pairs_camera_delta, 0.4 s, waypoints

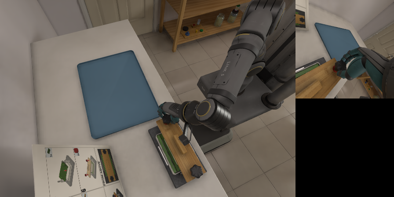R 73 72 584, -1 49 87, -69 -63 35, 30, tips 10 18 104, 21 61 105, 5 61 105. Base. Camera 674, 1 -49 -87

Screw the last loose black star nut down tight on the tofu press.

position x=+0 y=+0 z=+1 rotation rx=+0.0 ry=+9.0 rz=+15.3 grip=-15 thumb thumb_x=+7 thumb_y=+35 thumb_z=-14 index index_x=-3 index_y=-17 index_z=-5 middle middle_x=-1 middle_y=-17 middle_z=-7 | base forward=+0 left=+0 turn_left=+0.0
